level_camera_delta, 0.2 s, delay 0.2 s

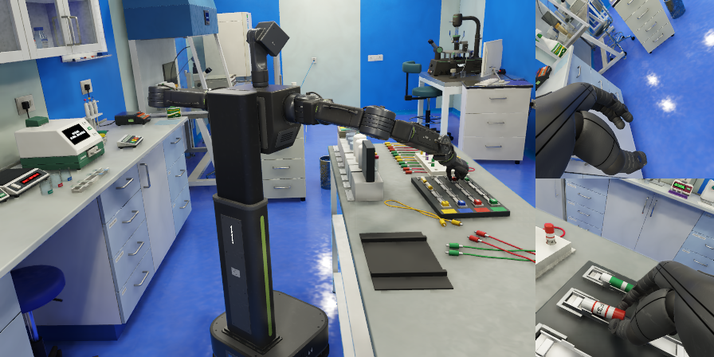R 655 574 1579, 1 91 42, 100 0 -3, 3, tips 13 28 104, 13 50 105, 5 37 54, -9 35 48, -18 34 44. L -285 479 2261, -1 100 0, 10 0 -99, 36, tips 13 -15 105, 20 -64 105, 6 -64 105, -8 -34 55, -18 -33 50. Base. Camera 614, -2 32 95, 100 6 0

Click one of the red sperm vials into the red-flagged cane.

R501490504500500500504t500498500i500502500m500500500r500500500l500499501 L500500500500500500500t500500500m500499500r500500500l500500500 B500500500
